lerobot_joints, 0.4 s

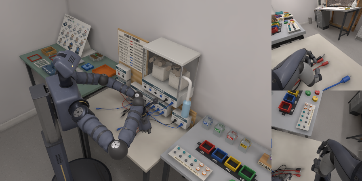R joints 118 81 -106 127 -90 97 -40, 411 -339 1059, 17 49 -85, 0 -87 -50, 9, tips 18 30 106, 18 64 108, 7 43 74, -10 40 66, -22 39 60. L joints 66 7 -85 64 -67 64 148, 446 -116 853, -50 -3 -87, -7 100 1, 9, tips 17 -30 106, 18 -63 107, 7 -44 74, -10 -40 66, -21 -39 60. Torso joints 703. Base. Camera -143 -1209 2133, 39 69 -61, 88 -48 1
{"right_j1.pos": 118.4, "right_j2.pos": 81.3, "right_j3.pos": -105.7, "right_j4.pos": 126.8, "right_j5.pos": -90.3, "right_j6.pos": 97.0, "right_j7.pos": -40.4, "right_grip.pos": 9, "right_thumb_x.pos": 17.6, "right_thumb_y.pos": 29.8, "right_thumb_z.pos": 106.2, "right_index_x.pos": 17.5, "right_index_y.pos": 64.2, "right_index_z.pos": 108.1, "right_middle_x.pos": 6.7, "right_middle_y.pos": 43.2, "right_middle_z.pos": 73.6, "right_ring_x.pos": -10.2, "right_ring_y.pos": 40.0, "right_ring_z.pos": 66.0, "right_little_x.pos": -21.6, "right_little_y.pos": 38.6, "right_little_z.pos": 59.6, "left_j1.pos": 66.0, "left_j2.pos": 6.7, "left_j3.pos": -85.5, "left_j4.pos": 64.2, "left_j5.pos": -67.5, "left_j6.pos": 63.6, "left_j7.pos": 148.2, "left_grip.pos": 9, "left_thumb_x.pos": 17.3, "left_thumb_y.pos": -30.0, "left_thumb_z.pos": 105.9, "left_index_x.pos": 18.1, "left_index_y.pos": -63.4, "left_index_z.pos": 107.4, "left_middle_x.pos": 6.6, "left_middle_y.pos": -43.8, "left_middle_z.pos": 73.9, "left_ring_x.pos": -9.6, "left_ring_y.pos": -40.2, "left_ring_z.pos": 65.7, "left_little_x.pos": -21.4, "left_little_y.pos": -39.2, "left_little_z.pos": 59.6, "t1.pos": 703.4, "forward.pos": 0.0, "left.pos": 0.0, "turn_left.pos": 0.0}

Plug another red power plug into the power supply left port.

{"right_j1.pos": 118.4, "right_j2.pos": 81.3, "right_j3.pos": -105.7, "right_j4.pos": 126.8, "right_j5.pos": -90.3, "right_j6.pos": 97.0, "right_j7.pos": -40.3, "right_grip.pos": 10, "right_thumb_x.pos": 17.4, "right_thumb_y.pos": 30.3, "right_thumb_z.pos": 106.3, "right_index_x.pos": 17.2, "right_index_y.pos": 64.1, "right_index_z.pos": 108.1, "right_middle_x.pos": 6.6, "right_middle_y.pos": 43.3, "right_middle_z.pos": 73.8, "right_ring_x.pos": -10.3, "right_ring_y.pos": 39.9, "right_ring_z.pos": 66.0, "right_little_x.pos": -21.1, "right_little_y.pos": 39.1, "right_little_z.pos": 59.2, "left_j1.pos": 64.8, "left_j2.pos": 7.7, "left_j3.pos": -86.5, "left_j4.pos": 67.7, "left_j5.pos": -69.9, "left_j6.pos": 56.7, "left_j7.pos": 154.4, "left_grip.pos": 9, "left_thumb_x.pos": 17.2, "left_thumb_y.pos": -30.7, "left_thumb_z.pos": 105.9, "left_index_x.pos": 18.1, "left_index_y.pos": -63.4, "left_index_z.pos": 107.4, "left_middle_x.pos": 6.6, "left_middle_y.pos": -43.8, "left_middle_z.pos": 74.0, "left_ring_x.pos": -9.6, "left_ring_y.pos": -40.1, "left_ring_z.pos": 65.1, "left_little_x.pos": -21.0, "left_little_y.pos": -39.2, "left_little_z.pos": 59.1, "t1.pos": 703.5, "forward.pos": 0.0, "left.pos": 0.0, "turn_left.pos": 0.0}
